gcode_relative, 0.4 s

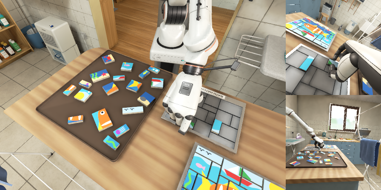R 651 115 14, 6 17 -98, 94 -33 0, 8, tips 24 46 155, 26 86 156, 9 64 88, -14 60 79, -31 59 72. Base. Camera 951 10 526, -61 -13 -78, -20 98 0

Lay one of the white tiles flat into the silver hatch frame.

G91 G1 X-0.1 Y0.1 Z3.9 A0.0 B0.0 C0.0 S0.0
M100 (thumb) 1.1 0.3 -1.0
M100 (index) -0.3 0.6 1.0
